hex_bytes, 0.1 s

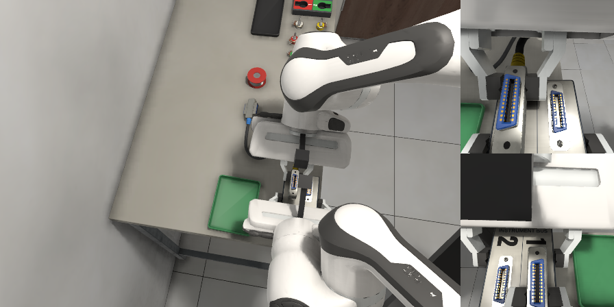R 88 722 262, -14 64 -75, -98 -2 17, 17. L 96 749 214, 15 61 78, 98 -2 -18, 75. Camera 852, -6 91 40, 100 7 0

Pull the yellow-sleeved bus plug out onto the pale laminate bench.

82680F7DB8647F9872FF87F57FB7FF8707F4889307
